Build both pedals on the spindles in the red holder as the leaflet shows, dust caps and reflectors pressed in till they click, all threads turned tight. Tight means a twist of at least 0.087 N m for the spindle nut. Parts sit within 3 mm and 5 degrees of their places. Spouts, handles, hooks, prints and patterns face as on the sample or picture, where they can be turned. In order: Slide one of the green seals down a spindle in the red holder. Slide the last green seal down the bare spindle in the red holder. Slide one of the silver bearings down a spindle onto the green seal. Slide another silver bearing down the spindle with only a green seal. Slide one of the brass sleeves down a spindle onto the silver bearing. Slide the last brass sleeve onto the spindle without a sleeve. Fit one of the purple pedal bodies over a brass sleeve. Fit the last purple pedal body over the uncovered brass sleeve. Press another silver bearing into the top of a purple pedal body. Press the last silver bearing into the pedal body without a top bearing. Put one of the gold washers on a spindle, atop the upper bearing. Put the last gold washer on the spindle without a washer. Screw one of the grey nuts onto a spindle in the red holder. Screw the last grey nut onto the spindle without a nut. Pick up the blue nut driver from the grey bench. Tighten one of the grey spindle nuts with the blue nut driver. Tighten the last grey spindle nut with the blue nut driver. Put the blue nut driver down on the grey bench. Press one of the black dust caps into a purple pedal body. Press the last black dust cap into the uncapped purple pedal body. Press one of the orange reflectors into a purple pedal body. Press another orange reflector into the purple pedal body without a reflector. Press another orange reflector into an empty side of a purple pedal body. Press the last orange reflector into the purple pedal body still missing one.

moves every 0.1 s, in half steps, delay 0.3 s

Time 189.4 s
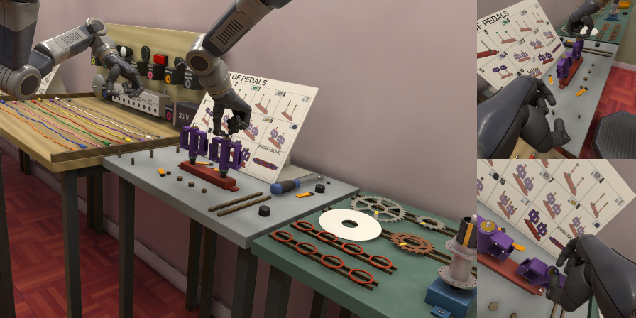C517 R499565497500600499551500586007t517531607i518563608m507543574r490540565l479540559e529464431 L421553538503588453400500494014t518473606i517433608m506456574r490460566l479461560e363539500

R502498504503400501500
R502498504500402500500l500499500
R498496505501402502500e488500533
R495496504501400502500e502536516
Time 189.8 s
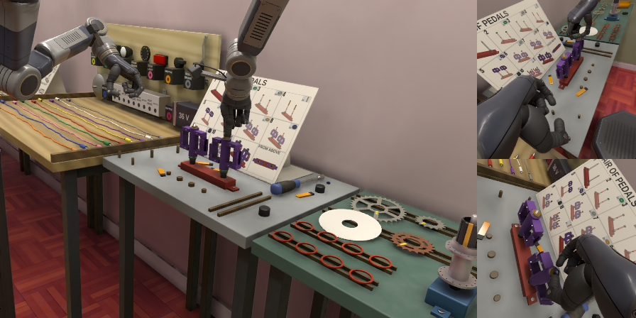C517 R499565497500600500476500597007t517531607i518563608m507543574r490540566l479540559e528453429 L421553538503588453400500494014t518473606i517433608m506456574r490460566l479461560e363539500

R497500497500400500500e509562511
R498500494498400501500e507578512
R498500496498400501500e497584525
R498500496497408499500t500505499i500495500
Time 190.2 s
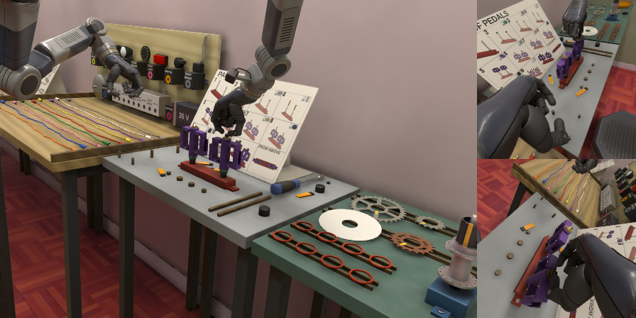C517 R499564498500600501416500554007t517531607i518562608m507543574r490540566l479539559e527458433 L421553538503588453400500494014t518473606i517433608m506456574r490460566l479461560e363539500

R496500495497424499500
R495498498500446500500t500504500
R497498497500474500500t500502500i500495500
Rt500497500i501495500
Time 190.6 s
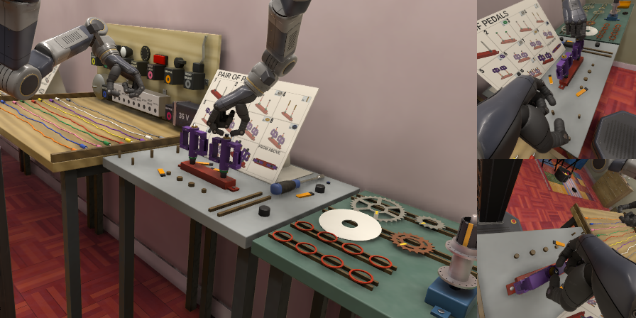C517 R499564498500600500401500490002t517535606i518559608m507543574r490540566l479539559e524470442 L421553538503588453400500494014t518473606i517433608m506456574r490460566l479461560e364539499

Ri501495500
Rt501502498i501497498
Rm500500499r500500499l500501499
Rt500505499i500497498m500500498r500500498
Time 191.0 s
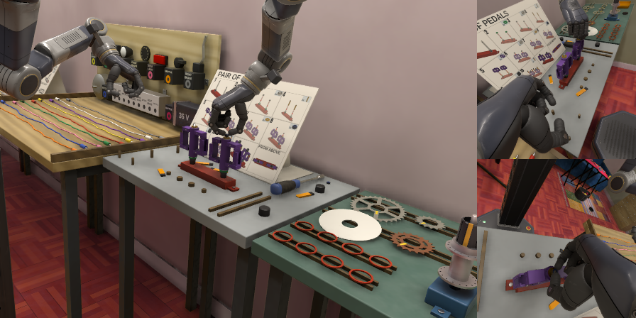C517 R498564498500600500402500478001t517534606i519555608m507543574r490540566l479539559e523470444 L421553538503588453400500494014t518473606i517433608m506456574r490460566l479461560e364539499

R501500497500512500500i500495498l500501498e510516483
R501500497500536500500t501505498i501494497m500500498r500500498
R501502497501562502500m500500498l500500498
R503502497502584499500t501506497i501493496r500501498
R503500497500596500500t501507497m500500498
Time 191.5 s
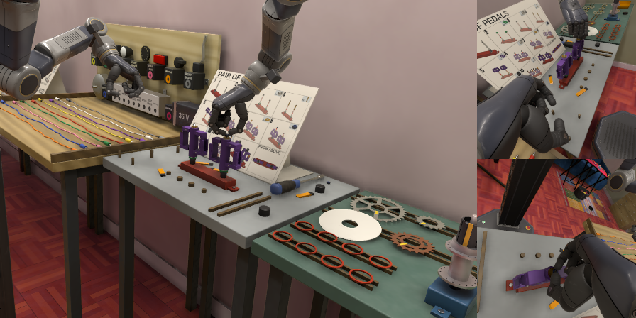C517 R498564498500600500401500485000t517535606i519555608m507543572r490540564l479540558e525472440 L421553538503588453400500494014t518473606i517433608m506456574r490460566l479461560e363539500

R503500497501602502500
R503500497501602502500t501509496i502492496r500500499l501500499
R500500496500602500500
R500500496500592500500t501510495i502491495m500500499
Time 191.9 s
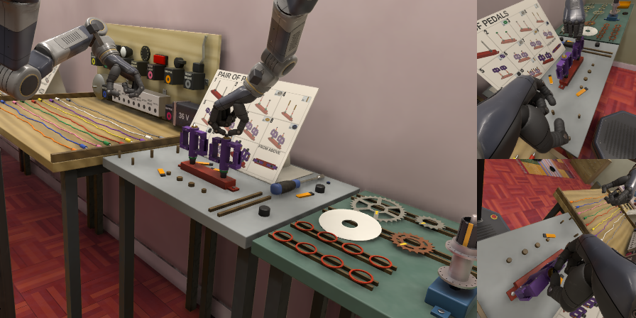C517 R499564498500600500412501547000t517535606i519555608m507543570r490541562l478540556e531466426 L421553538503588453400500494014t518473606i517433608m506456574r490460566l479461560e363539500

R498500494500570500500
R498502494500552500500t502511494i501489494m500501499r500500499
R496500495501546502500e479476534
R498500496501548502500t503513493i502488493m500500499l500501499e485488528
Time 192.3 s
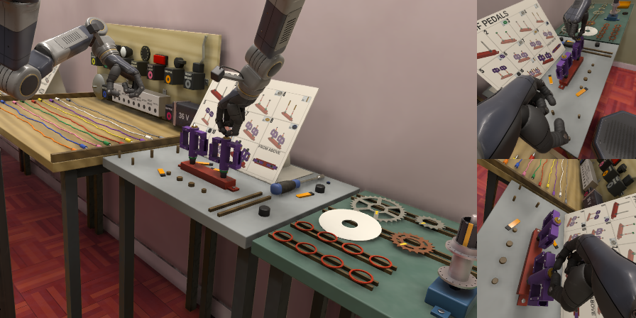C517 R499564498500600500463500593000t517535606i520555608m507543569r490541561l479540555e528453429 L421553538503588453400500494014t518473606i517433608m506456574r490460566l479461560e363539500

R498500496500566500500e489502526
R498500496499584498500t503514492i503487492m500500499r499501499e501530517
R498502496500596500500e514568503
R498502494498600501500t502516491i503486491m500500499r500501499l500500499e508582514
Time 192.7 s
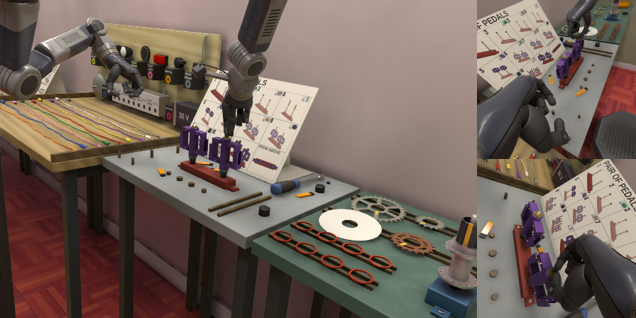C517 R500564498499600501499499600000t517535607i519555608m507544568r490541561l479540555e525450434 L421553538503588453400500494014t518473606i517433608m506456574r490460566l479461560e364539500

R495502493498602501500e491568541
R496502495498602501500t502517490i503485490m500500499r500500499e474560558
R494502496498602501500t503518489i503485489
R494502496500602500500e467554552
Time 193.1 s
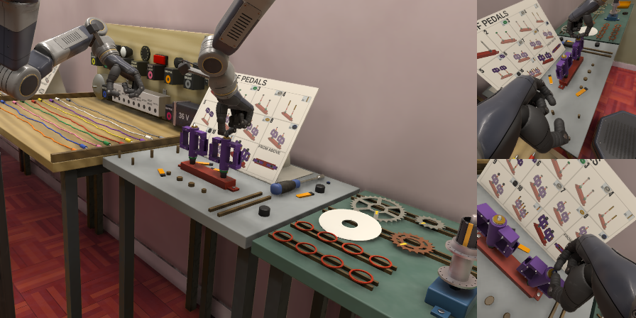C517 R500564497500600501566500576000t517535607i519555609m507544567r490542560l478541554e526464438 L421553538503588453400500494014t518473606i517433608m506456574r490460566l479461560e363539500

R492502497500600500500t504519488i503484488m500501499r500500499l500500499
R493502499500600500500e465552540
R493502499501602502500t504519487i504483487m500500499r500501499
R494502500501602502500e471542525
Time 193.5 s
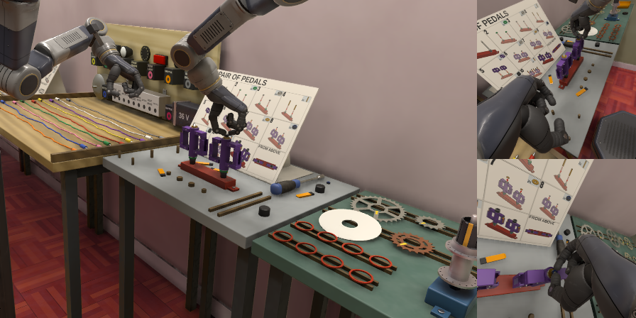C517 R500564496500600500600500509000t517535607i519555609m507544566r490542559l478541554e520475449 L421553538503588453400500494014t518473606i517433608m506456574r490460566l479461560e363539500

R494502500500588500500t504521486i504482487m500500499r500501499l500501499
R494502500500570500500t503518488i504484489
R496500502501542502500t501508496i502492496
R498500501501516502500t500499500i500501500m500500501r500500501l500499501
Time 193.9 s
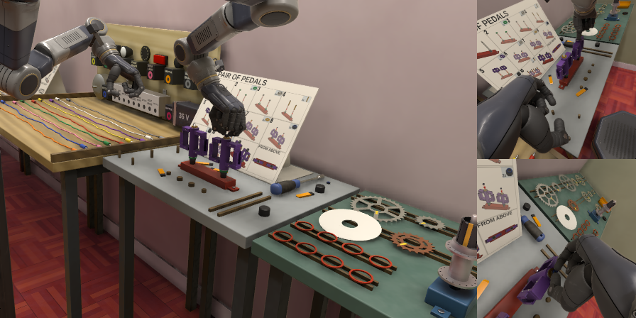C517 R499564496500600500579500439000t517535607i519555609m507544565r490542558l478541553e514484454 L421553538503588453400500494014t518473606i517433608m506456574r490460566l479461560e364539500

Rt500498500i500502500
R498500501t499496501i499504500
R497500499500480500500t500495500i499504500e500488504
R499500498500454500500i499507500m500499503r500499503l501500502
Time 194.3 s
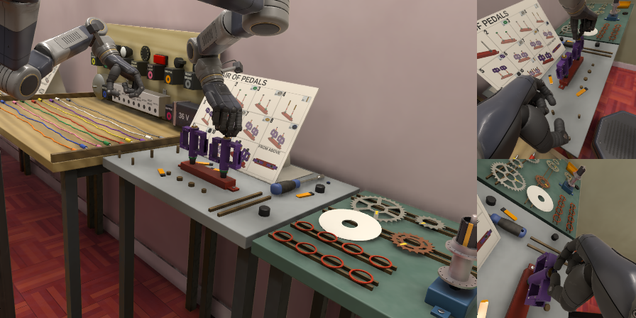C517 R499564496500600500561500421000t517535607i519555609m507545565r490543558l478541552e513487454 L421553538503588453400500494014t518473606i517433608m506456574r490460566l479461560e363539500

R501498497500428500500t500499499i499505499m500499505r500498504
R502498495500410500500i499503499m499500506r500500503e522464485
R503498497502402499500t500501500m499500505r500500502l500500502
R503500497500400500500i500499500m500500504r500500502e529454471
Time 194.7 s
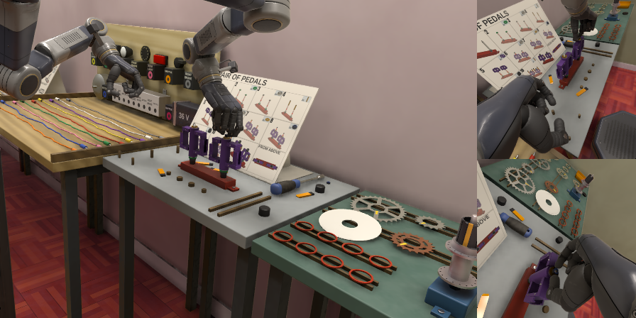C517 R498564497500600500578500437007t517530607i518561609m507544567r490542560l478540554e514483453 L421553538503588453400500494014t518473606i517433608m506456574r490460566l479461560e363539499

R501500497500400500500m500500502
R502500499500402500500m500500502r500500502l500500502e532450457
R502500499500402500500m500500501r500500502
R501498497500400500500e541472425
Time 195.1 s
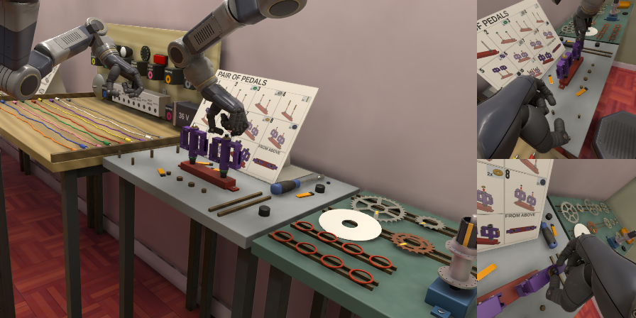C517 R499564496500600500600500507007t517531607i518563608m506543573r490541563l478540556e521473447 L421553538503588453400500494014t518473606i517433608m506456574r490460566l479461560e363539499

R499498498501400502500r500499501l500500501
R500498500501400502500r500499501
R501498502503400501500
R502500504503400501500l501499501
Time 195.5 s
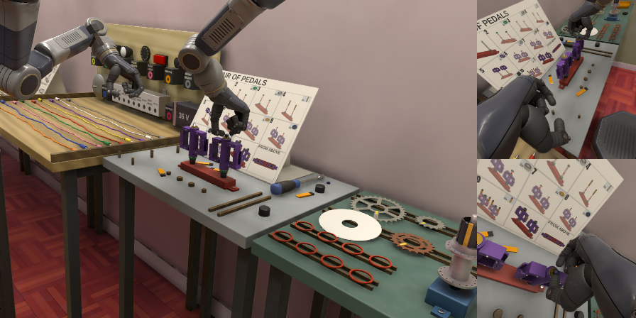C517 R499564497500600499567500574007t517531607i518563608m506543574r490541565l478540558e528465433 L421553538503588453400500494014t518473606i517433608m506456574r490460566l479461560e364539499

R502498504501400502500
R500496504501402502500
R498496505501402502500e479478539
R495498504501400502500e491512530
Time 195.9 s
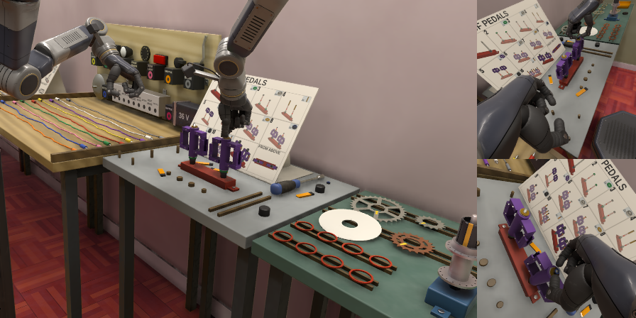C517 R499565497501600500497500600007t517531607i518563608m506543574r490540566l478540559e529454428 L421553538503588453400500494014t518473606i517433608m506456574r490460566l479461560e364539499

R496498500500400500500e502540516
R496498495500400500500e510568509
R496500495498400501500e506586515
R498500496498400501500t500502500i500497500e495588530
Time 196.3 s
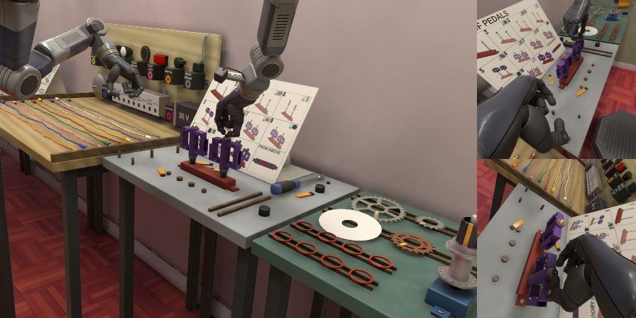C517 R499564498500600501429500571007t517531607i518563608m506543574r490540566l479539559e527455434 L421553538503588453400500494014t518473606i517433608m506456574r490460566l479461560e363539500

R498500496498414501500t501505500i501495500e481564542 Le500500504
R498500494497432499500i501495500
R496498495499458498500t500503500i501495500
R497500497500484500500t500502500i501495500
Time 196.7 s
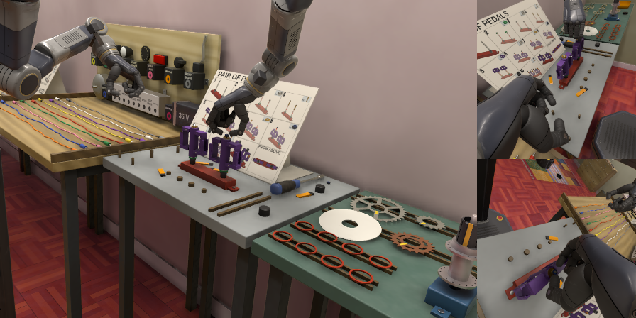C517 R499564498500600501400500504005t517532607i518561608m506543574r490540566l479539559e526471439 L421553538503588453400500494014t518473606i517433608m506456574r490460566l479461560e363539499

Rt499497500i500495500
R498500496t500501498i500496498m500500499r500500499
Ri500497497m500500498r500500498l500500499
Rt501504498i501496497
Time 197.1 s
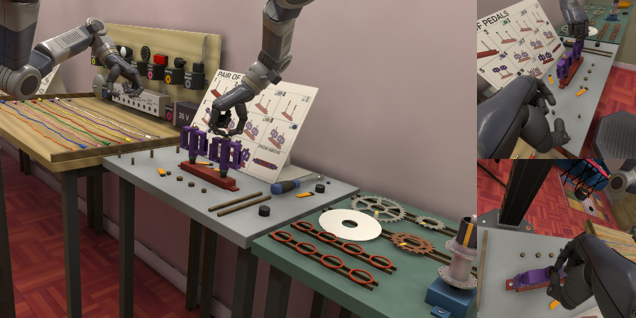C517 R498564498500600500402500478000t518535607i519556609m506543574r490540566l479539559e523472443 L421553538503588453400500494014t518473606i517433608m506456574r490460566l479461560e363539499

R501500497500502500500t501505498m500500498r500500498l500500498
R501498497500522500500i501494497m500500498
R501500497500546500500t500505498m500500498r500501498l500500498
R501500497500570500500t500506498i501493497
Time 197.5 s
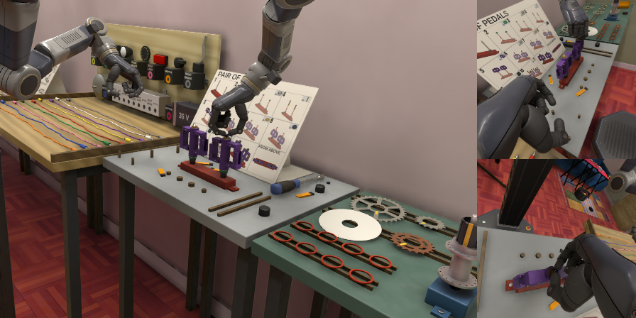C517 R498565498500600500402500478000t518535606i519555608m506544572r490540564l479539558e523472443 L421553538503588453400500494014t518473606i517433608m506456574r490460566l479461560e363539500

R503500497502590499500t501507497m500500499
R503500497502600499500i501492496m500500499r500500499
R503500497500602500500t502508496i502491495
R501500497501600502500
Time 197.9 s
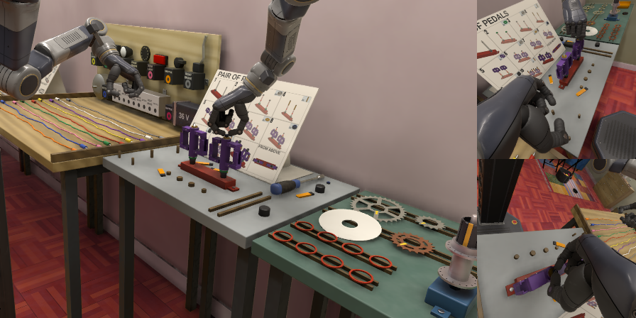C517 R498564498500600500402500519000t517535606i519555608m507544570r490541562l478539556e529469432 L421553538503588453400500494014t518473606i517433608m506456574r490460566l479461560e363539500

R500500496501598502500t501509495i502490494m500500499r499500499l500501499
R500500496500582500500t501510495m500500498
R498500494500562500500
R498500496502550499500t502511494i502489493r500501499l501500499
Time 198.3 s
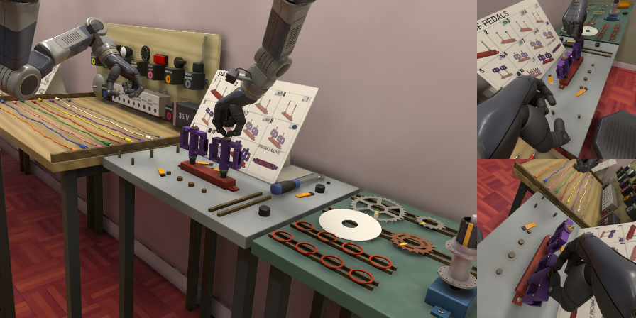C517 R499564498500600500442500581000t517535606i519555608m507544570r490541562l478539556e530458425 L421553538503588453400500494014t518473606i517433608m506456574r490460566l479461560e363539500

R498500496502546499500e481480534
R497500497500558500500t502513493i502487492m500500499e484492530
R497500497500578500500t502514492r500500499l500500499e493512525
R496500495500590500500e508546510
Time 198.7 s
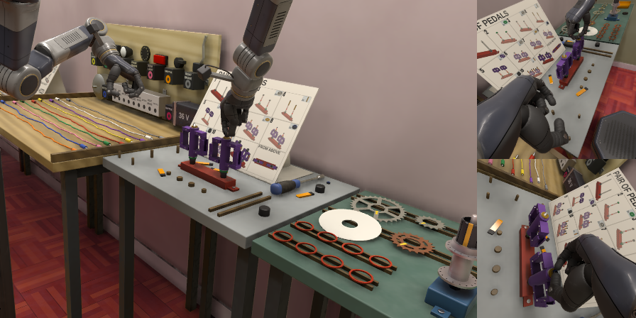C517 R500564498500600501485499599000t517535606i521554608m507544568r490541561l478540555e526450433 L421553538503588453400500494014t518473606i517433608m506456574r490460566l479461560e363539500

R498502494497598499500t503516491i502486491r500500499e513572510
R498502494498600501500
R496502495498600501500t503517490i503485490m500501499r500501499e480560551
R496502495498600501500e471554557
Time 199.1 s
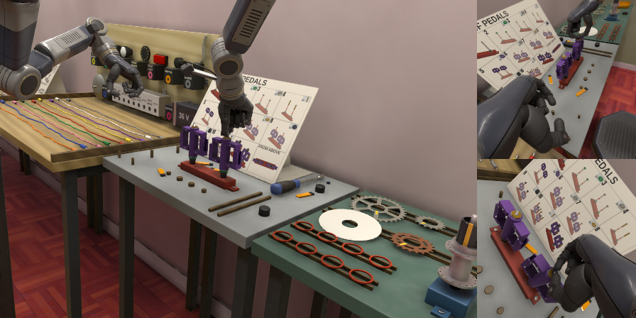C517 R500564497500600501544499590000t517534607i519555609m507544567r490541560l478540554e526458436 L421553538503588453400500494014t518473606i517433608m506456574r490460566l479461560e363539500

R494502496500600500500t503518489i503484489l500501499e468552554
R494502496500600500500
R495502498500600500500t503519488i503483488m500500499r500500499e468552539
R495502498501600502500
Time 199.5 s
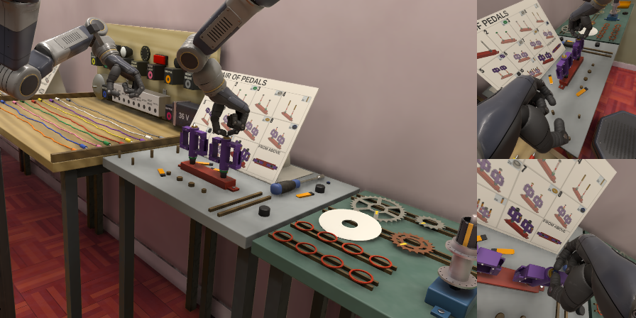C517 R500564497500600500594500535000t517535607i519555609m507545566r490542559l478540554e521470446 L421553538503588453400500494014t518473606i517433608m506456574r490460566l479461560e363539500

R493502499501600502500t504520487i504482487m500500499r500500499l501500499e470546527
R494502500500594500500
R494502500500578500500t504521486i504481486m500500499e478530515
R496502500503552501500t502513493i502489493
